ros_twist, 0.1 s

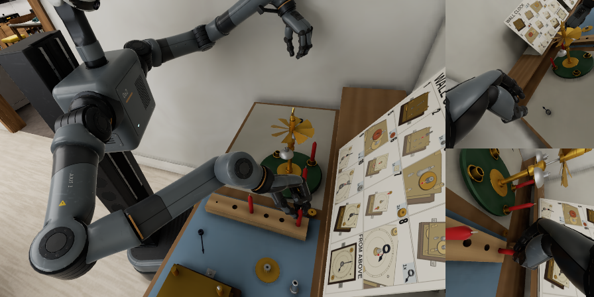R 586 -346 87, 36 -44 -82, 77 64 -1, 3, tips 17 36 123, 24 53 124, 6 58 124, -13 40 62. L 682 181 284, 0 -1 -100, -65 76 -1, 15, tips 17 -31 123, 25 -63 124, 6 -63 124, -13 -41 67. Base. Camera 475 -691 629, -11 74 -66, 99 2 -14

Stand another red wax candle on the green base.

right_twist: {linear: {x: -0.004, y: -0.002, z: 0.039}, angular: {x: 0.00, y: 0.00, z: 0.00}}
right_gripper: {position: 0.000}
right_thumb: {thumb_x: 0.000, thumb_y: 0.000, thumb_z: 0.000}
right_index: {index_x: 0.000, index_y: 0.000, index_z: 0.000}
right_middle: {middle_x: 0.000, middle_y: -0.012, middle_z: -0.004}
right_ring: {ring_x: 0.000, ring_y: 0.000, ring_z: -0.014}
left_twist: {linear: {x: 0.000, y: 0.000, z: 0.000}, angular: {x: 0.00, y: 0.00, z: 0.00}}
left_gripper: {position: 0.015}
left_thumb: {thumb_x: 0.000, thumb_y: 0.000, thumb_z: 0.000}
left_index: {index_x: 0.000, index_y: 0.000, index_z: 0.000}
left_middle: {middle_x: 0.000, middle_y: 0.000, middle_z: 0.000}
left_ring: {ring_x: 0.000, ring_y: 0.000, ring_z: 0.000}
cmd_vel: {linear: {x: 0.000, y: 0.000}, angular: {z: 0.00}}
